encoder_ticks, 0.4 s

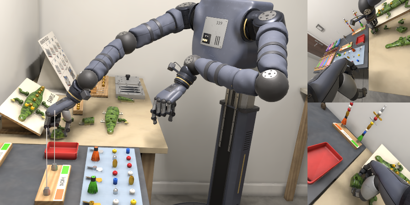R joints 68 8 -91 42 41 -53 72, 725 -115 18, 0 0 -100, 95 -31 0, 22, tips 15 20 124, 15 72 125, 6 43 70, -10 40 62, -21 39 56. L joints 57 41 -87 130 21 -90 88, 420 100 103, 0 0 -100, -100 0 0, 34, tips 15 -13 124, 15 -80 125, 6 -43 74, -10 -41 66, -21 -39 60. Torso joints 795. Base. Camera 1177 1020 527, -58 -76 -29, -81 59 9
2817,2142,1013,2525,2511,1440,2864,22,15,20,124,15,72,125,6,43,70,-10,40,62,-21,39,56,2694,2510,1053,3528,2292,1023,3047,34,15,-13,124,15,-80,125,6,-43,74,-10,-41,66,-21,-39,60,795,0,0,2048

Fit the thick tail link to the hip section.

2823,2152,1016,2549,2510,1426,2868,7,18,49,115,19,44,116,6,43,66,-10,41,57,-21,40,52,2694,2510,1053,3528,2292,1022,3047,34,15,-12,124,15,-80,125,6,-44,73,-10,-41,66,-22,-39,59,795,0,0,2048
